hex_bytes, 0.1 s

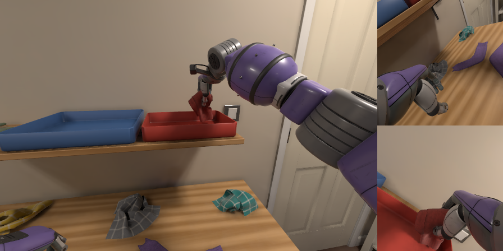R 54 85 605, -6 92 39, -14 -39 91, 14, tips 14 27 125, 21 56 126, 4 56 125, -12 50 122. L -293 385 207, 0 100 0, -29 0 -96, 32, tips 15 -23 124, 21 -70 125, 4 -70 125, -13 -70 121. Base. Head -9 17. Camera 1366, 0 30 96, 100 0 0

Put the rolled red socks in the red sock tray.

8027DE82A81D804800FF0800800800800800800800800800800800800800800800800800800AB8800800800800800800800800800800800800800800800800800
